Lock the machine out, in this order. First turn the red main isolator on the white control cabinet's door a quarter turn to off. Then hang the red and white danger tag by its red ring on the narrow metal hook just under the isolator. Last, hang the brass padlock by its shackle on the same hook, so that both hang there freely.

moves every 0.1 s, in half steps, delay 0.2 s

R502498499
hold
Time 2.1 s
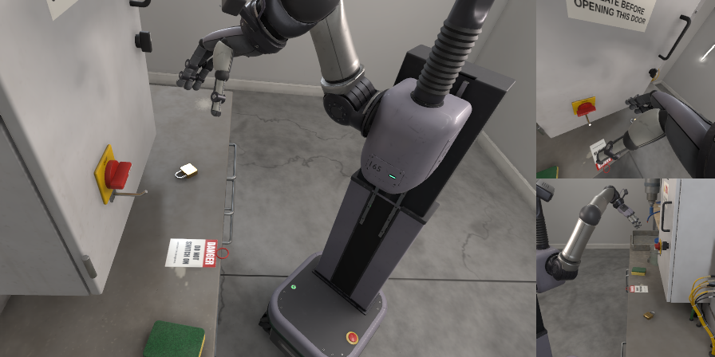C543 R483559357464587466442508581080t513490603i518589604m503590605r489590602e528534425

Ri501500500r500491501
Rm501500500r500464495
Ri502500500m502500500r502446473
Rr502456456
Rr502479460
hold
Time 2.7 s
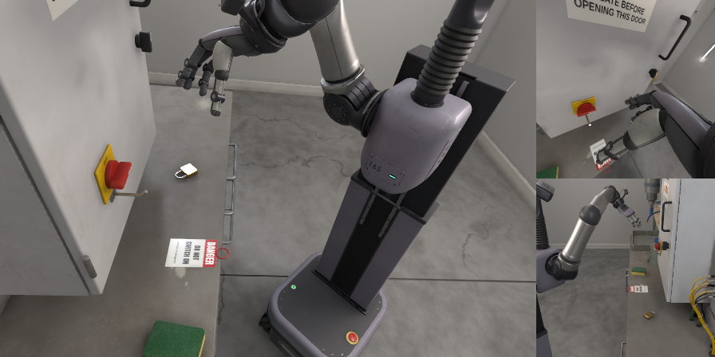C543 R483559357464587466442508581080t513490603i519589604m505590605r490544589e528534425

hold
R503504498498504501500t500501500i500499500m500499500r500500497
R500524496491524508500t500509501i500488501m500491500
R496546493482546516500t500511501i500485501m500488500
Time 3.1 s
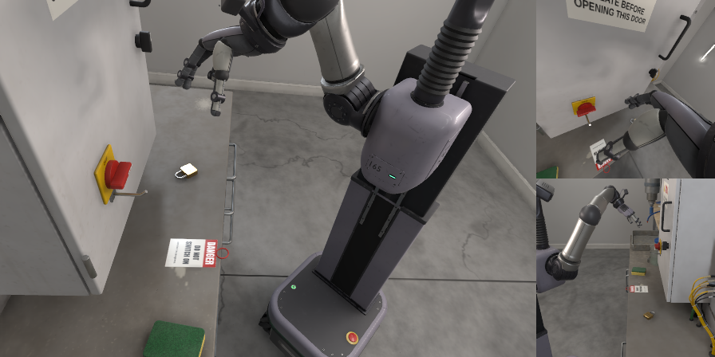C543 R483559357464587466442508581080t513489603i520589604m505590605r491534557e528534425

R494564490473562524500t500515501i500487500m500488500
R495570489468568529500t500513500i500489500m500488500
R500572488464568534500t500512500i500495500m500488500
R505570490461566536500t500506500i500495500m500493500
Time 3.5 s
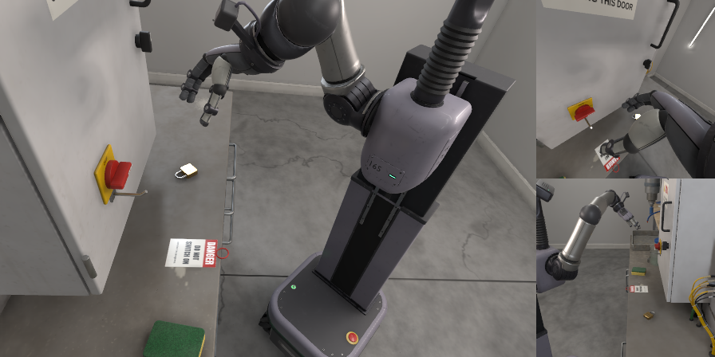C543 R482567356448579468463513592060t513503605i520574605m505577605r491534556e528534420

R505566490456562539500t500505500i500496500m500495500
R501564490451558539500t500504500i500497500m500498500
R498564489448554542500t501516497i500492499m500492498r500500498
R498568489446552543500t500504500i500497500m500497500r500500499
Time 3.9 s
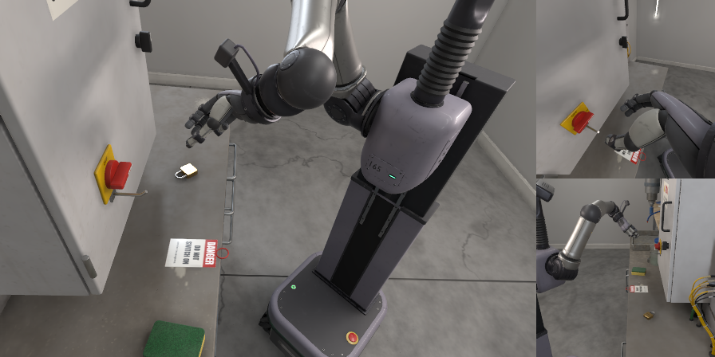C543 R481576355426563475491527596044t513511605i520568605m505568605r491534556e529535414

R503568489444546542500t500497500i500501500m500500501r501500500
R501566490442542543500m500503501r500500501
R486554492439536542500i500502500
R470542493442530539500
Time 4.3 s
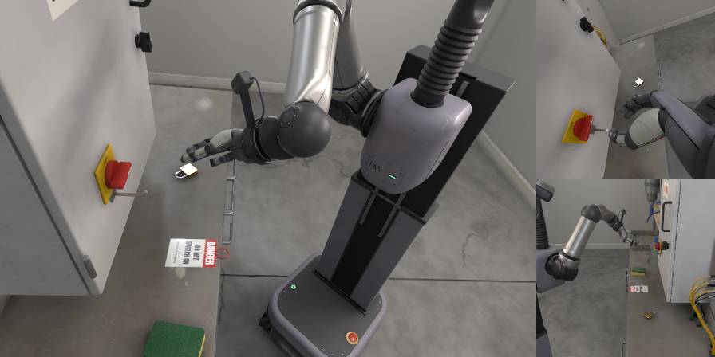C543 R480588353407534486509558581035t513516604i520564605m505565606r492534555e531537406

R471524495457520526500
R482512497
R496502500491504505500
R501498502
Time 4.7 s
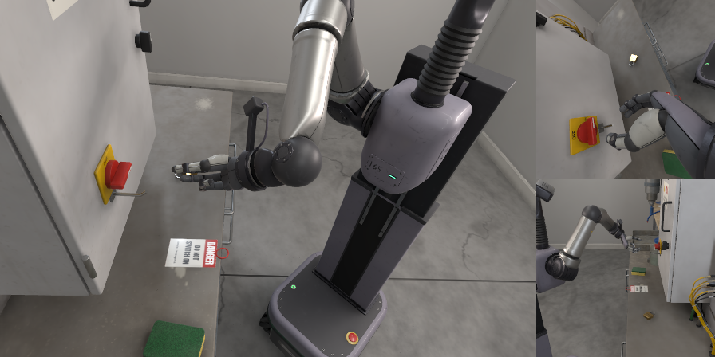C543 R476594353401513495507579561040t513513604i520566605m505566605r491534555e531539403

R503498501
hold
hold
hold
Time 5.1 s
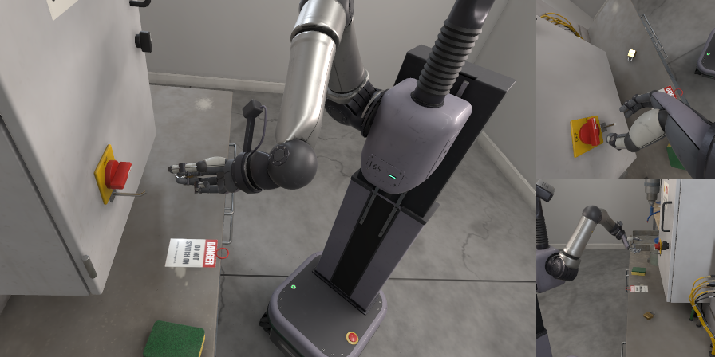C543 R475594353401510496506581558040t513513604i520566605m505566605r491534555e531539402

R504498500
hold
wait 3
R460498496508500490500
R421498495515498482500
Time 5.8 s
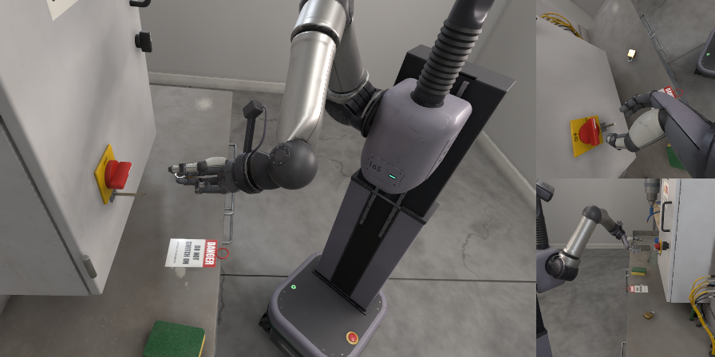C543 R475594353401510496506581558040t513513604i520566605m505566605r491534555e531539402

R398504495519498477500
R402510497515498479500
R423512498510498486500
R447508498
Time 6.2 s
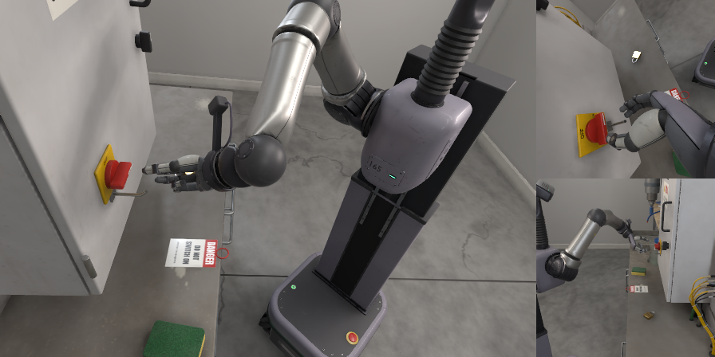C543 R464595352402520497513576564040t513513604i520566605m505566605r491534555e526543401

R468504498
hold
hold
hold
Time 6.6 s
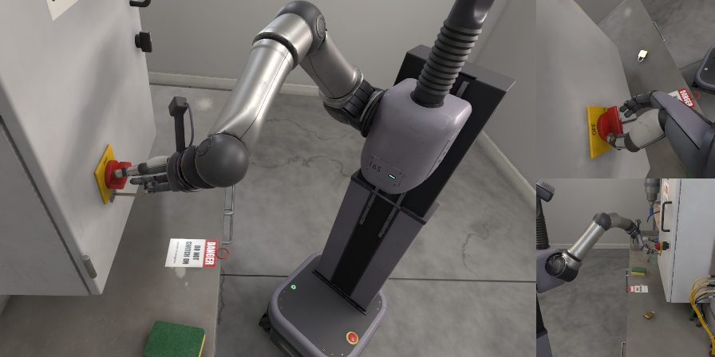C543 R454597351403525497516573566040t513513604i520566605m505566605r491534555e520548399

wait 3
R504498500
hold
hold
R503498501514496500500t500505500i500495500m500495500
R503498501532492502500
R502498499543490501500t500505500m500495500
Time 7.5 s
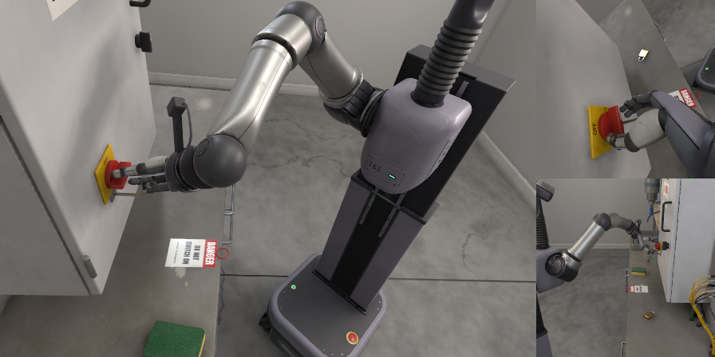C543 R454597351403524497516573566040t513513604i520566605m505566605r491534555e520548399

R502498499549488503500t500501500m500499500
R502498499547490508500t500508499i500496500m500496499r500500499
R501498502547490515500t501521494i499489497m500490496r500500498
R501498502546492521500t502533487i499481495m500484494
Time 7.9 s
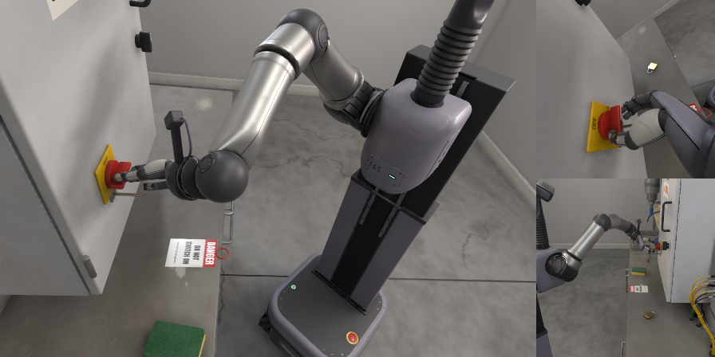C543 R454597351403524497510553584031t514518604i519563605m505560605r491534555e522550394

R501498502547492523500t502534485i499478494m499485494r500500498
R501498502545494524500t498526489i501480495m499492497r500500498
R500498500547494523500t495514495i501483496m500500501r500500498
R499500498547496523500t493504500i502486498m501503503r500500498
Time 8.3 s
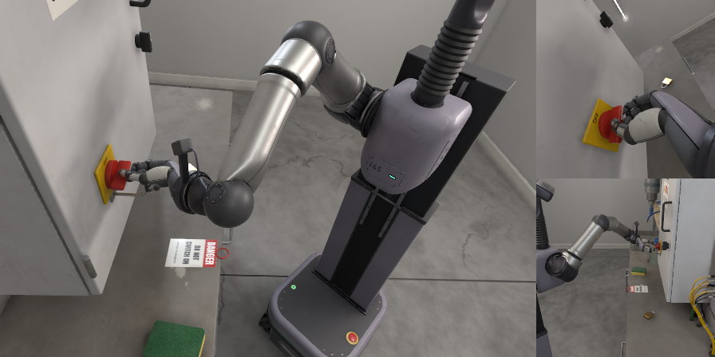C543 R454597351401514497502534594006t521534600i517561605m505546600r491534553e524552390

R499502498549496522500t494500501i501490499m501505503r500500498
R499502498555496517500t494497501i501492499m500505502r500500498
R496502498563498510500t495496501i501493499m500505502r500501498
R496500498569498505500t495495501i501495499r500501498
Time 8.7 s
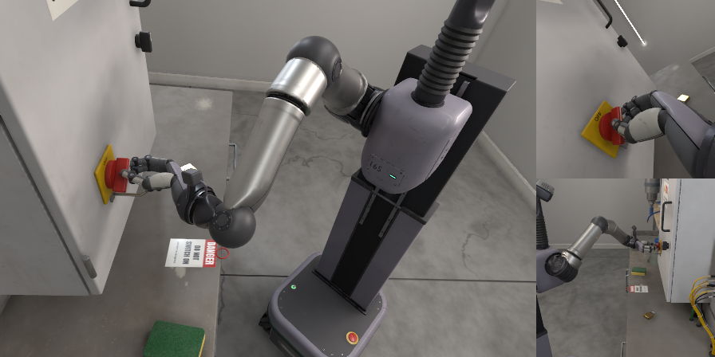C543 R454597352400501497497504600010t520532602i519560606m505550603r491534550e527557383

R498500497572500502500t496495501m500503501r500501499
R498498497574500501500t495496501i501496499r500500501
R499500494574500501500t495496501m500502501r500500502e522518475
R499500494574498501500r500500503
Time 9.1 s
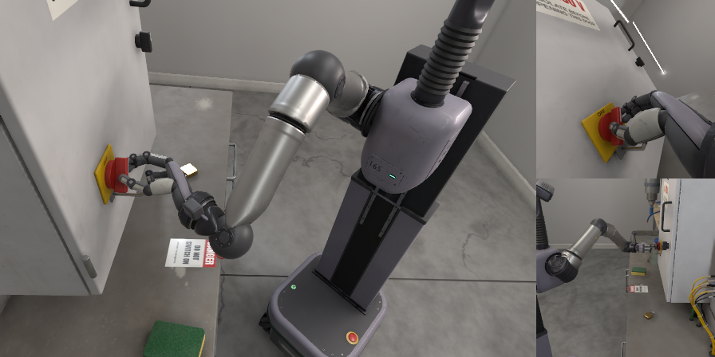C543 R454597352400500497497471596017t518527603i519560605m505554604r491535549e529560380

R499500494574498501500t496498501
R500500496574498501500t496498500i501496500m500501500r500499502
R500500496574500501500r500499502
R498500497574500501500e507502496
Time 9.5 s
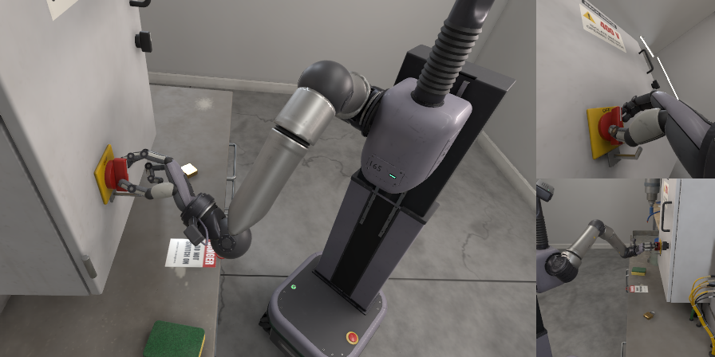C543 R454596352400500497498435576022t516523604i519560605m505555605r491535552e532562376

R501502497569500502500
R500500496550500502500t497500500r500500501
Rt495500500i501498499m500502500e498500501
hold
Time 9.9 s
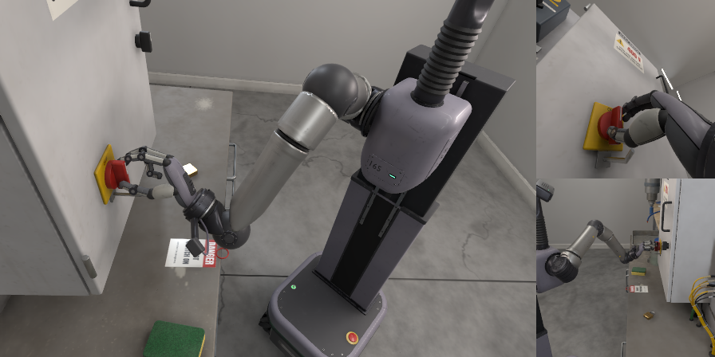C543 R454596352400500497499411545024t518521604i518561606m505556605r491534553e534563375

hold
R500502493t493503500i503496500
Rt494507498i503493499m500497499r500500499
R502500496500500500500t494511498i502491499m500495499r500500498
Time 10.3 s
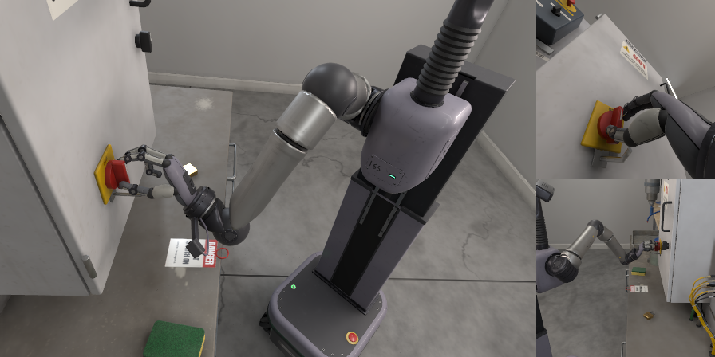C543 R454596352400500497499408539025t520521604i517561605m505558605r491534554e534563375

hold
Rt494510498m500498499r500500498
Rr500500498
R501498494492498498500t494508498i501492499
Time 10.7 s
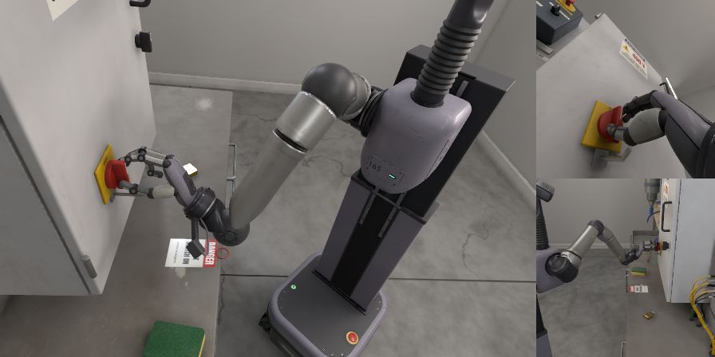C543 R454597352400499497499408539021t520523604i517561606m505553604r491534552e534563375

R500498493464498499500t494504499i501494499m500503501r500500501
R500500493432498497500t493498500i501498499m500506501r500500504
R500500493404500496500t494495500i502500499m500507501r500500505
R500500496404500496500t495495500m500505501
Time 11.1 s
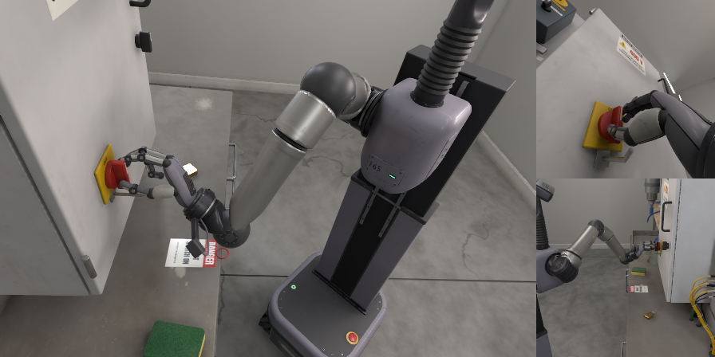C543 R454596352400500497499413549022t518523604i517561606m505554604r491534551e533562375

R502500499431500498500i502500500
R501500502464500499500t499498500i502500500
Ri501500500
hold
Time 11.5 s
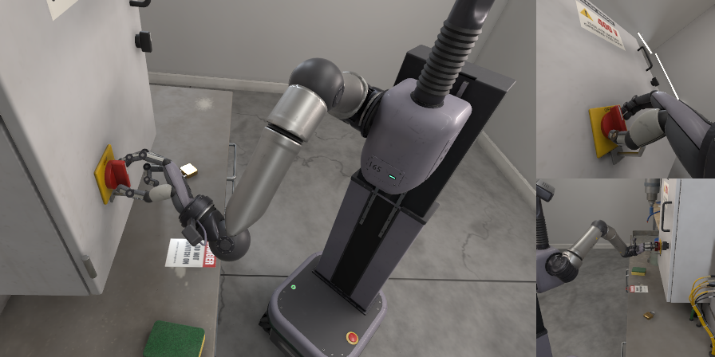C543 R453597351400500497497446584030t512518604i520561605m505560605r491534556e528562378

R503498501
R504498500
R527498502
R556498503
R584502502484500493500
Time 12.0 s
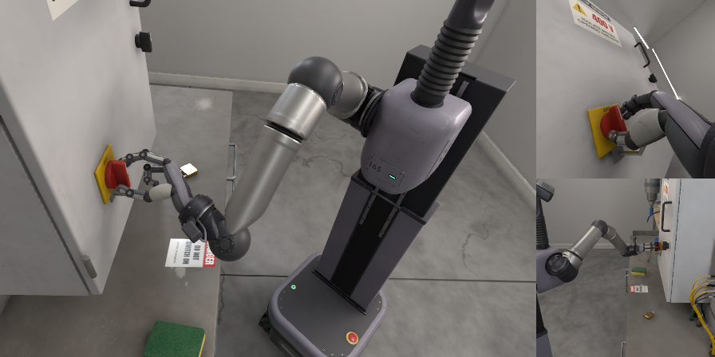C543 R453597351400500497497447585030t512518604i520561605m505560605r491534556e528562378

R599506505466502486500
R600516506444504478500
R595526509433508471500e520454528
R587540512425510466500e520458525
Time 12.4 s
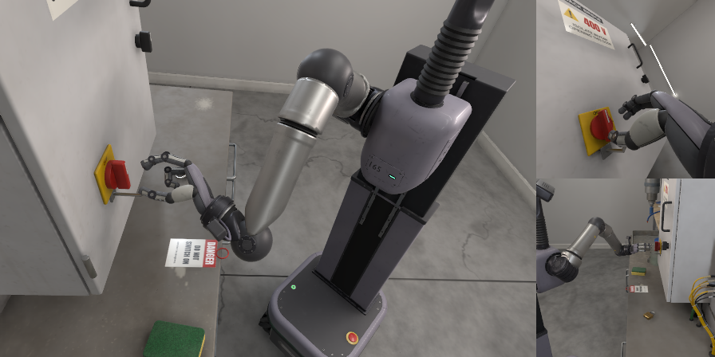C543 R466598352400504497495457590030t512518604i520561605m505560605r491534556e533555380

R582550511424514465500e512462528
R577562514424518465500
R571570515426522464500
R566576516427524463500
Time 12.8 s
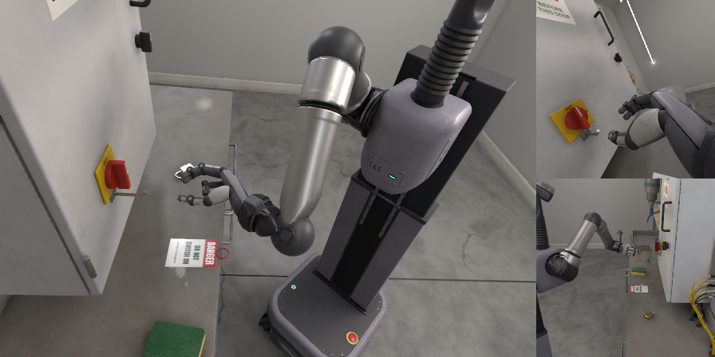C543 R479604353402519497495492600030t512518604i520561605m505560605r491534556e535550384

R563578515429528461500
R562580516430532463500
R562580516432536462500
R562580516435538463500
